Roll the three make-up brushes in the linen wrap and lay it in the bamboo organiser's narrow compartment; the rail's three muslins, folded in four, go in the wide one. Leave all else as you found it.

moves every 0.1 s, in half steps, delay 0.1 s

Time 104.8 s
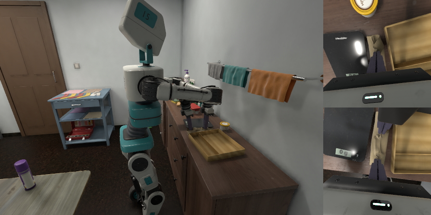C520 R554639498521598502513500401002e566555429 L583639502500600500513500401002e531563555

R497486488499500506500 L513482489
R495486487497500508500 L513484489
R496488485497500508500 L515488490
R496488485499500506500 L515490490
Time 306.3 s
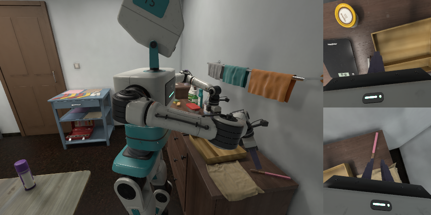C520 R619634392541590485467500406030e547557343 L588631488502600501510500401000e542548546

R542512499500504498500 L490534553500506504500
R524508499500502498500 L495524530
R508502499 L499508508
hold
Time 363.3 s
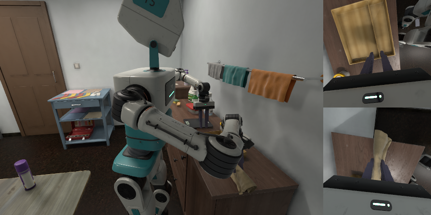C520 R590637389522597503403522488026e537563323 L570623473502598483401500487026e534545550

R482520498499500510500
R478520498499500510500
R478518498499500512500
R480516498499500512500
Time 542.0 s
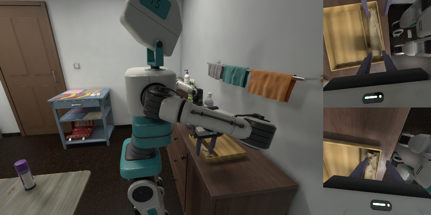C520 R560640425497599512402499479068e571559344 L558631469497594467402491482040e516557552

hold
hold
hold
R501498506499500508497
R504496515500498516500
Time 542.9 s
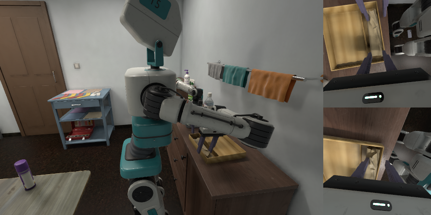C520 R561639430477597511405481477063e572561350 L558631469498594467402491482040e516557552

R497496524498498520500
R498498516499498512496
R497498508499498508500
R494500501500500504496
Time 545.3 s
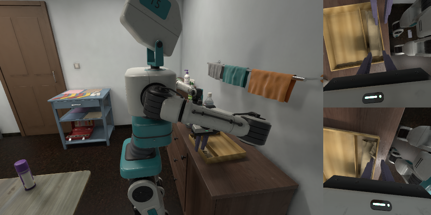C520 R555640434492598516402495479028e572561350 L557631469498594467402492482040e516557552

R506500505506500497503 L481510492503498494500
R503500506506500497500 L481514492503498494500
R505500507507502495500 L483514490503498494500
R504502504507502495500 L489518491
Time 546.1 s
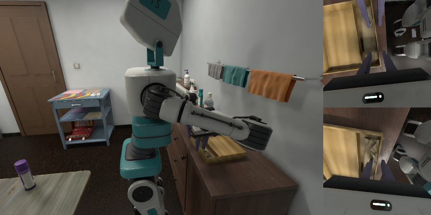C520 R556641437496597526402502480031e571563346 L552639465504595469402498481040e515561552

R499510508508500501500e497504492 L500524500
R499508508506500501500 L500520502
R502506504504500500497 L500512500500500500493
R500504502502500500497 L498506500
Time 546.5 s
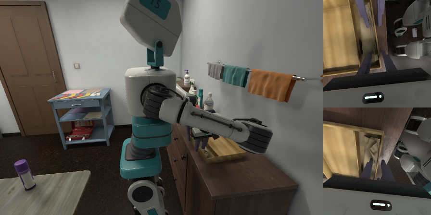C520 R556642438496595530402502480031e570564345 L552643465504595469402498481040e515563551

R498502500 L496502500500500500487
R498500500500500500496 L496500500
R498500500500500500492 L496500500500500500494
L496500500
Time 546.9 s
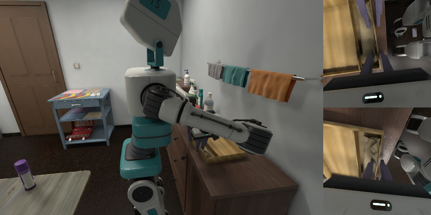C520 R556643438496595531402502480020e570564345 L551644465504595469402498481021e515563551

R498500500500500500496 L496500500500500500495
L496500500
R498500498 L496500500
hold
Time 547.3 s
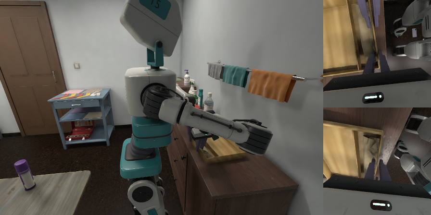C520 R556642438496595531402502480016e570564345 L550644465504595469402498481016e514563551

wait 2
R500500500500500500497 L498500500500500500497
R500500500500500500496
L500500498500500500496
R500500500500500500497
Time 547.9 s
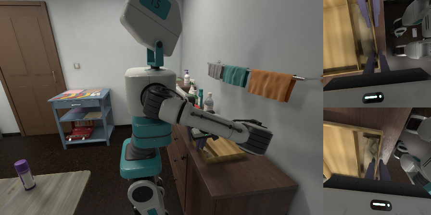C520 R556643438496595531402502480012e570564344 L550644465504595469402498481012e514563551

L500500500500500500497
R500500500500500500497
L500500500500500500497
hold
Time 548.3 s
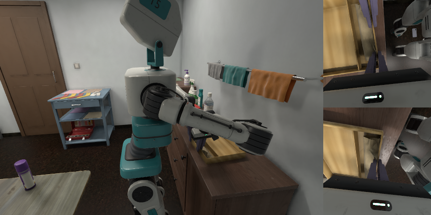C520 R556643438496595531402502480007e570564344 L550644465504595469402498481007e514563551

hold
hold
hold
L500500500
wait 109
R500500500500500500505 L500500500500500502505
hold
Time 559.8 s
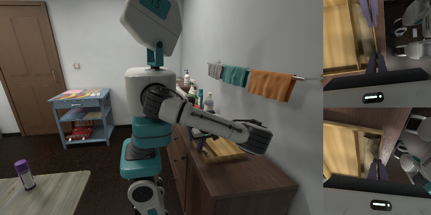C520 R556643438495595531402502480006e570564344 L550644465505595469402498480007e514563551

hold
hold
hold
L500500500500500500497
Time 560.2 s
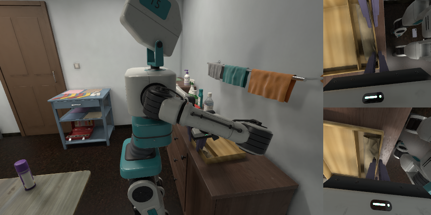C520 R556643438495595531402502480011e570564344 L550644465504595469402498480012e514563551

hold
hold
R500498500 L498498500
R502494500500500500503 L500494500
R502492500 L500490500
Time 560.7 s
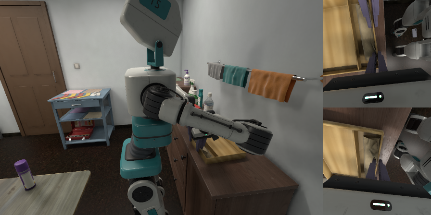C520 R555642438496595531402502480011e570564344 L550643465504595469402498480008e514563551

R500494500 L500490500
R498494500 L500492500
R500494500500500500494 L500492500
R500494500 L500492500
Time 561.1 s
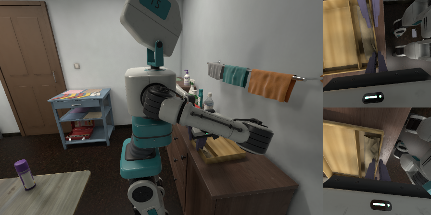C520 R556641438496595531402502480014e570563344 L550641465504595469402498480008e514562552

R500492500 L500492500
R500492502 L500492500
R500494502 L498492500
R500494500 L498492500
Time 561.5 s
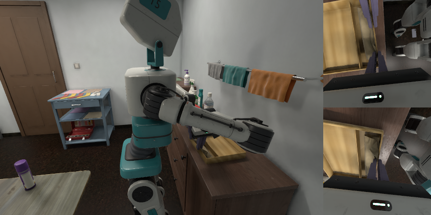C520 R556639438496595530402502480007e570563344 L550639465504595469402498480008e514562552

R500492500 L500492500
hold
hold
hold
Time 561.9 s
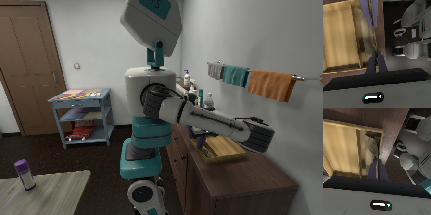C520 R556638438496595531402502480007e570562344 L550638465504595469402498480008e514561552

R500500500500500500508 L500500500500500500507
hold
hold
hold
R500498500500500500497 L500496500500500500497e502492502
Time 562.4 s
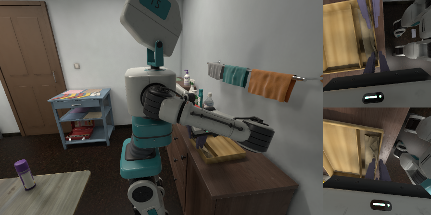C520 R556638438496595531402502480015e570562344 L550638465504595469402498480015e514561552

R500492498 L500492500e504490500
R502486498 L500486498500500500493
R502482498 L502482496498500500503
R506482497502500500497 L507482495498500500507
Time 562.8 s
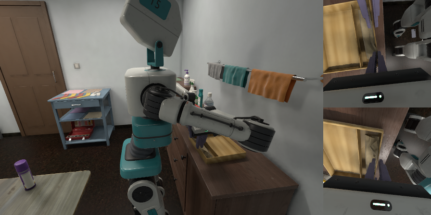C520 R556636438496595531402502480012e571561344 L550636464504595469402498480006e515559552

R511486493 L511486491498500500500
R515492494502500500500 L515490488498500500503
R519496494504500500500 L519496490498500500500
R521500494502500500495 L521500492498500500500
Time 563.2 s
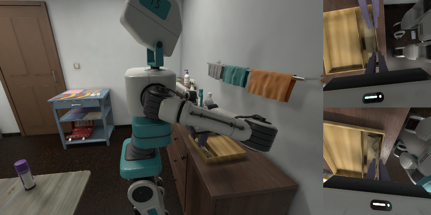C520 R559633437496595532402502480012e570559340 L553633462505594467402498480009e517559551

R519502492502500500500 L521500490498500500500
R519504494502500500495 L519504492498500500490
R515510496 L515512494
R510514497 L511514495
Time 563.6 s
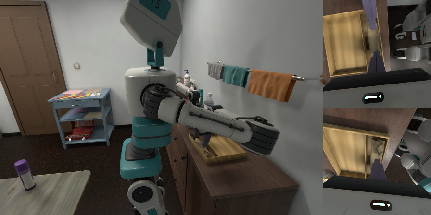C520 R563634435495594534402502480000e569560338 L557634461505594466402498480000e520560549

R506512497 L506510497
R502506498 L504506498
hold
R500502500
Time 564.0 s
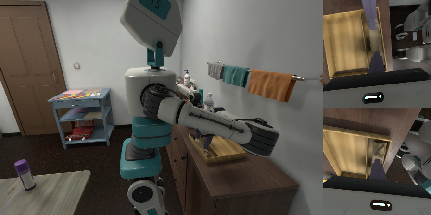C520 R564636435495594534402502480000e569560338 L559636460505594466402498480000e521561549

hold
R500500500
R500500502500500498500 L500502500
R502504504500502498500 L502508504500500498500
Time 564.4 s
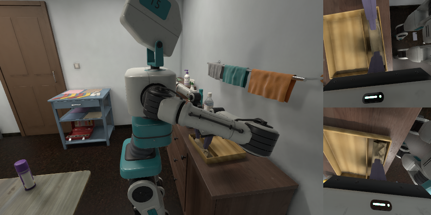C520 R564636435495594534402502480000e569560338 L559636460505594466402498480000e520561549

R503510506500502496500 L503512506500500496500
R503512508500502496500 L503514506501498494500
R501514508500502496500 L501516506
R500514504500500496500 L500518504500498496500
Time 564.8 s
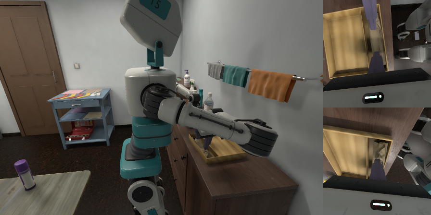C520 R564638436498594534402505481000e569562340 L559639461508594466402501479000e519562549

R500514500500500496500 L500516502
R500510500 L500512500500500498500
R498506500 L500508500
hold
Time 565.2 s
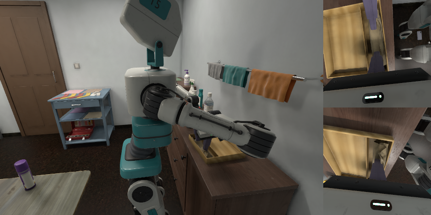C520 R564641437500594534402507481000e569563340 L559642462510594467402503479000e518564549

hold
hold
hold
hold
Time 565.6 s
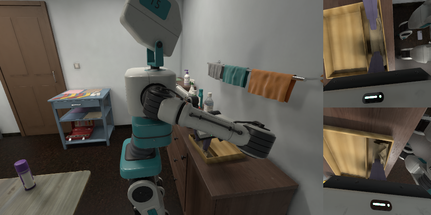C520 R564641437500594534402507481000e569564340 L559642462510594467402503479000e518564549

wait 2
R502502502
R502504502 L500502498
R500506502
L500502500
R500504502
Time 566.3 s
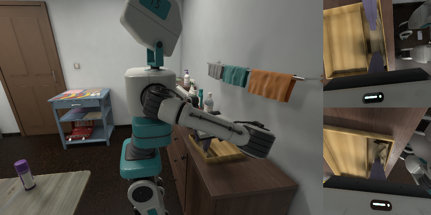C520 R564642437500594534402507481000e569564340 L559642461510594467402503479000e518564549

hold
R500504500 L500502500
R500504500
hold
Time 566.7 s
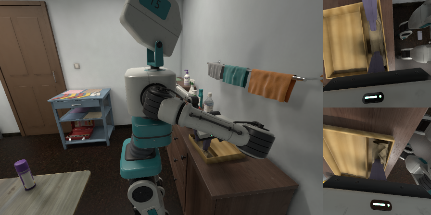C520 R564642437501594534402507481000e569564340 L559642461510594467402503479000e518564549

hold
L502504500
R504504500 L504502500
R506504503 L506502501
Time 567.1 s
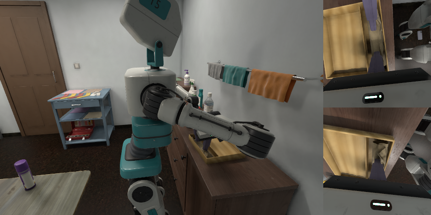C520 R564642437501594534402507481000e569564341 L559642462510594467402503479000e518564549

R506502503 L508502501
R508502503 L508502501
R508504503 L508502501
R508504503 L508502501
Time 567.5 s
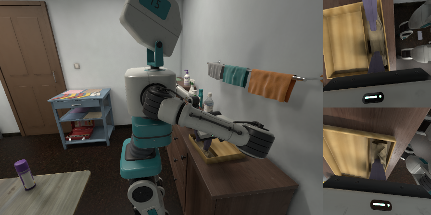C520 R566642437500594534402507481000e569564341 L560642462510594467402503479000e519564549

R508502503 L510502501
R508504503 L510502501
R508504503 L508502501
R508502501 L508502501
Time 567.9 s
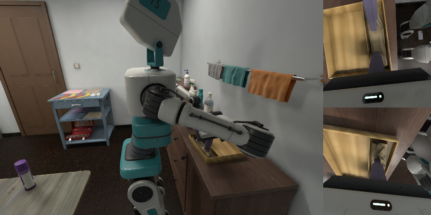C520 R567642438500594534402507481000e569564341 L562642462510594467402503479000e519564549

R508504501 L508502501
R508504503 L508502501
R510504503 L508502501
R512504501 L508502499
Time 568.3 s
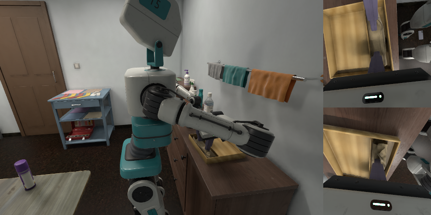C520 R568642438500594534402507481000e569564342 L564642463510594467402503479000e520564548

R514504502 L508504499
R510502501 L506502501
L504502500
hold
